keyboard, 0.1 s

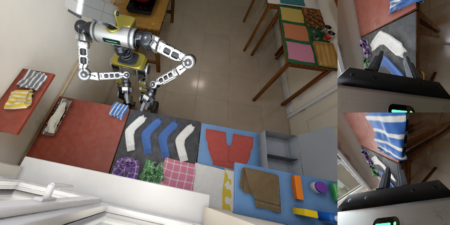R -306 1149 651, 3 61 -79, 7 79 61, 19. L -167 1110 569, -42 69 -59, 40 72 56, 56. Base. Camera 1980, 2 90 44, 100 -2 0

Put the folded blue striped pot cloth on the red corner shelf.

R> a2 r3 i1 e2 l2 z4
